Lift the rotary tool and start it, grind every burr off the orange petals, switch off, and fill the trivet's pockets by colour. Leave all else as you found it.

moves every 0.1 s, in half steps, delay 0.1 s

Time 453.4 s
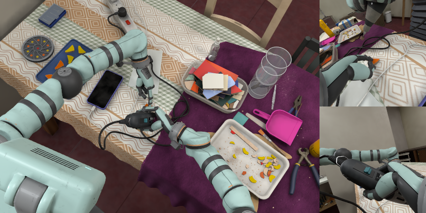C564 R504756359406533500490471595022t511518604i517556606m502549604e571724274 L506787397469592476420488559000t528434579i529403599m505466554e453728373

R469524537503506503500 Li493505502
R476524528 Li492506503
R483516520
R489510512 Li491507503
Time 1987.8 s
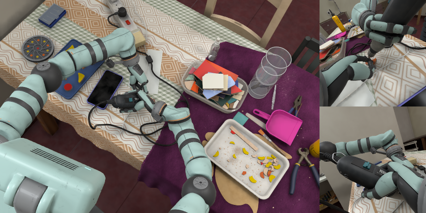C564 R492768378406532486480482596014t512514606i521547604m505532591e546733296 L501786399476592470410490543000t528434579i524408602m505466554e437731379

Li494511503
hold
hold
R502496499
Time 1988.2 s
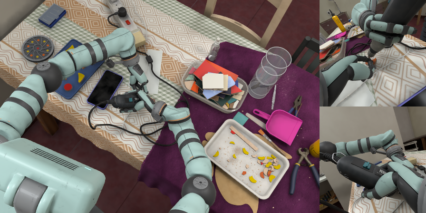C564 R492768378406532486480482596014t512514606i521547604m505532591e546733296 L501786399476592470410490543000t528434579i524408602m505466554e437731379

R505494496
R506494492
hold
hold
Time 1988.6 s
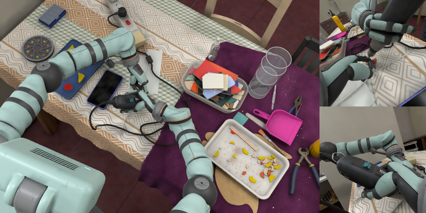C564 R493768378406532486480482596014t512514606i521547604m505532591e548732295 L501786399476592470410491543000t528434579i524408602m505466554e437731379

hold
R516486479499498498500
R533476456499496498500
R548470439497494497500
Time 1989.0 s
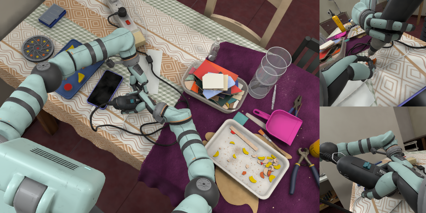C564 R495766375406532485479483596014t512514606i521547604m505533591e554730291 L501786399476592470410491543000t528434579i524407602m505466554e437731379

R554466428496492495500 L495512497
R556462424496490495500 L495504497
R556462424496488498500 L495492497505498509500
R555462422496488498500 L495480497506492508500
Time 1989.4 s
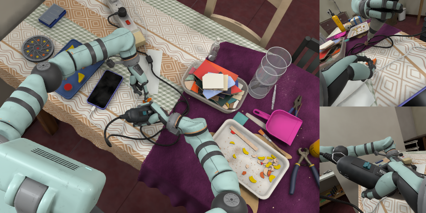C564 R505761361408534481474485596014t512514606i521547604m505533591e565724282 L502786399475592470410490543000t528434579i523408602m505466554e437731380

R552460422496490495500 L498472494508484506500e475478514
R550460423496490495500 L504474492511468504500i502497500
R549464427496490498500 L507484489514452504500i505492498
R537472445496492498500 L508492488513446502500i505492498
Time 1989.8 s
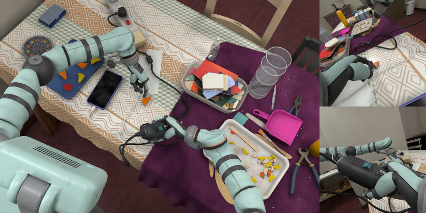C564 R516754345410535474468488594014t512514606i521547604m505533591e575714268 L502782399476593472406484529000t528434579i519417605m505466554e429727383

R523482465 L509494489514446501500i503494498
R511488482499496498500 L509496489514446501500
L509494489514446501500
L509494489514446501500
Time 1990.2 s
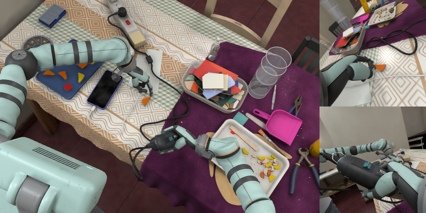C564 R522750336411535470465490593014t512514606i521547604m505533591e578710262 L504781397485595474403481487000t528434579i524408603m505466554e419723384

L511494488514446501500
L510494487513444502500
L510492487513444502500
L511494488514444501500
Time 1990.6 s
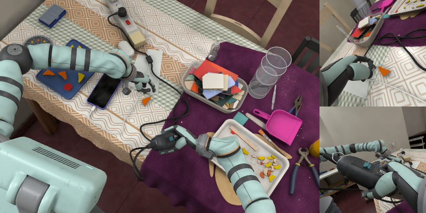C564 R522750336411535469464490593014t512514606i521547604m505533591e578710262 L507780395494598479417483448000t528434579i524408602m505466554e417718385

L511494488514444501500
L511494488514446501500
L511494488515446503500
L511494488515444503500
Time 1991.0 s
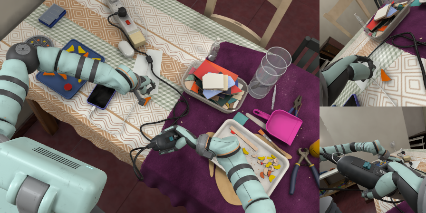C564 R522750336411535469464490593014t512514606i521547604m505533591e578710262 L510780392500599490450491414000t528434579i524408602m505466554e427717385

L511494488513446502500
L509494489510456502500
L506494492508468501500
L500496494506482500500
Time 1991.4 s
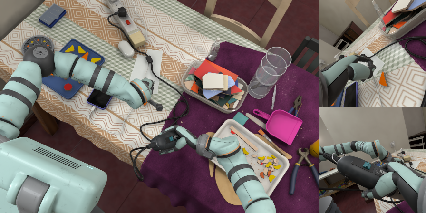C564 R522750336411535469464490593014t512514606i521547604m505533591e578710262 L512779391500600498481498402000t528434579i524408602m505466554e436717383

hold
L499498498
hold
hold
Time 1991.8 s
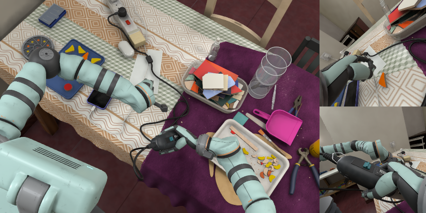C564 R522750336411535469464490593014t512514606i521547604m505533591e578710262 L513779391500600500488500401000t528434579i524408602m505466554e438716382

hold
R497496497
R495496497
hold
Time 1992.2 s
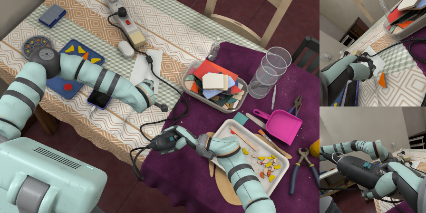C564 R522750336411535469464490593014t512514606i521547604m505533591e578710262 L513779391500600500488500401000t528434579i524408602m505466554e438716382

hold
hold
hold
L506496508
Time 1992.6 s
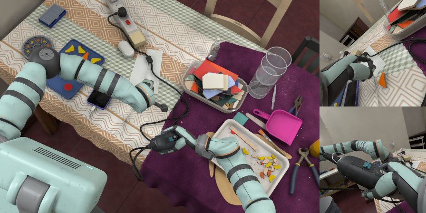C564 R522750336411535469464490593014t512514606i521547604m505533591e578710262 L513779391500600500488500401000t528434579i524408602m505466554e438716382

L516496518
L527498532
L534498540500500500500
L530498535
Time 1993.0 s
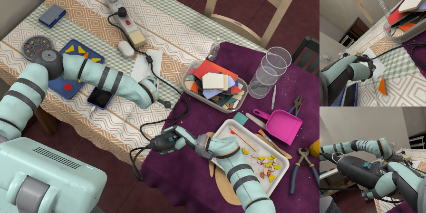C564 R522750336411535469464490593014t512514606i521547604m505533591e578710262 L517779395500600500488500401000t528434579i524408602m505466554e441717381

L521496524
L509496511
L500496503
R499494498
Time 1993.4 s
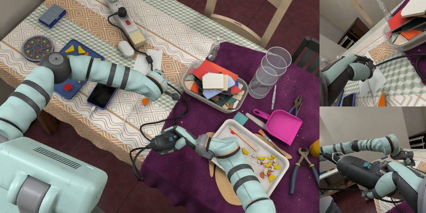C564 R522750336411535469464490593014t512514606i521547604m505533591e578710262 L522779401500600500488500401000t528434579i524408602m505466554e445719380

hold
hold
hold
hold
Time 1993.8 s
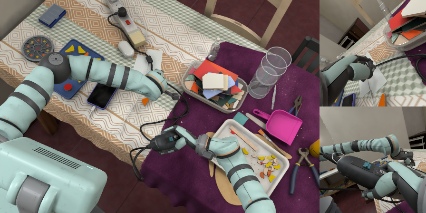C564 R522750336411535469464490593014t512514606i521547604m505533591e578710262 L522779401500600500488500401000t528434579i524408602m505466554e445719380

hold
hold
hold
hold
